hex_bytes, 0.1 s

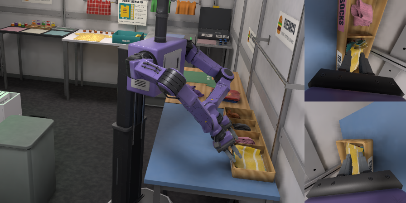R 446 819 1407, 68 72 -15, -72 69 4, 23. L 468 814 1581, 70 71 -10, 70 -71 -10, 26. Base. Camera 1709, 2 37 93, 100 -6 0

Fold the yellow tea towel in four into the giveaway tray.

80D7EC7B28008008008448158307C18477FD7F9851800800800
